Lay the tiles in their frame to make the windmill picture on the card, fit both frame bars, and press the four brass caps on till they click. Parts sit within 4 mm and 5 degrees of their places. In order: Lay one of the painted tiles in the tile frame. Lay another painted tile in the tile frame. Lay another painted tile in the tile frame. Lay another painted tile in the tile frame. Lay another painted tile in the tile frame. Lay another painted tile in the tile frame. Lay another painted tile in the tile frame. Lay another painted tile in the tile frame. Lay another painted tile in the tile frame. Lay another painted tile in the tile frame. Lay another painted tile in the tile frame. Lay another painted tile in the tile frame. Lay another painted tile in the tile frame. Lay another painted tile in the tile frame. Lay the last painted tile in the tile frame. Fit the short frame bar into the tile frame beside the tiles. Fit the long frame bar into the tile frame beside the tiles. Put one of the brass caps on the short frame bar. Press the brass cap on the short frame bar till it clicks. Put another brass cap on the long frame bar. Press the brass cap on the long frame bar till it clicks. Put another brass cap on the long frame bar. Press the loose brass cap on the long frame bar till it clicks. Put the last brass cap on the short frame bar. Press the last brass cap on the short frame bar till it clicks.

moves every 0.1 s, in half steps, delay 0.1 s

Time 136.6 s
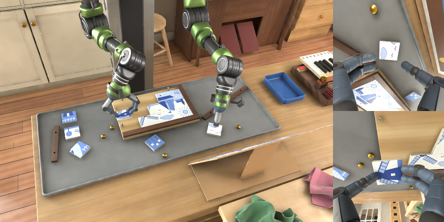C547 R467714445509598482583503555045t500470629i512532631m488532631e426668536 L560716442500600501475501403050t500534631i512467632m488467632e538660541

R547510554514378523500
R547508554510378518500
R546508552508380512500
R543504547507390508500
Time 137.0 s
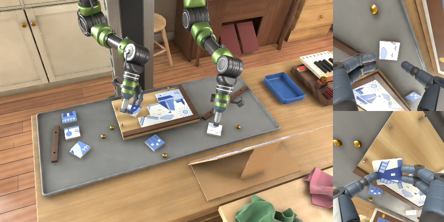C547 R476716455503600495522504597045t500470629i512532631m488533631e421668541 L560716442500600501475501403050t500534631i512467632m488467632e538660541

R536502539504408505500
R523500526503438503500
R513500515503464501500
R504498507502484499500
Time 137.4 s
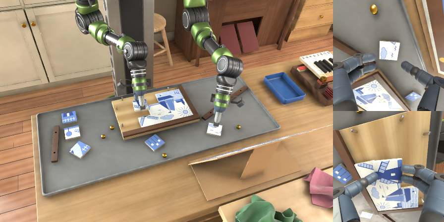C547 R481717461500600498470502595045t500470629i512532631m488532631e419668544 L560716442500600501475501403050t500534631i512467632m488467632e538660541

R501498504
hold
R499498503502500499500
hold
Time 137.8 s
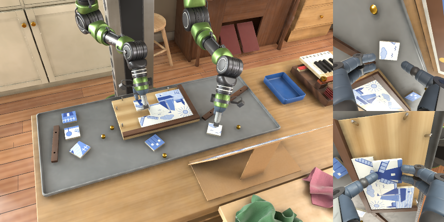C547 R482716462500600499466501594045t500470629i512532631m488532631e419668544 L560716442500600501475501403050t500534631i512467632m488467632e538660541

hold
R496504501 L503532501
R494512502 L505564503500498500500
R494526502 L504572505
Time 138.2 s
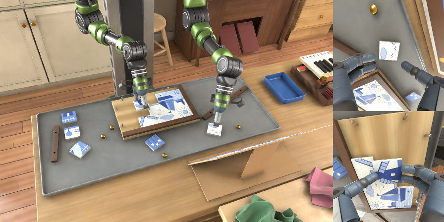C547 R482717462500600500466500594045t500470629i512532631m488532631e419668544 L560719442500600501475501403050t500534631i512467632m488467632e538659541

R496536501 L501556504
R497538503 L499538503
R499534503 L499526503
R501526504 L499514503
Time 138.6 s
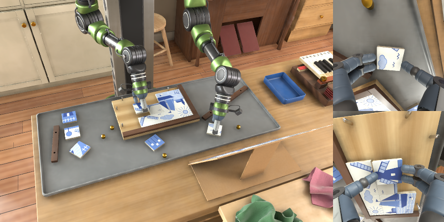C547 R481723462500600500466500594045t500470629i512532631m488533631e419668544 L561729443500600501476501403050t500534631i512467632m488467632e538659540

R506518504 L501506502
hold
L501502502
hold
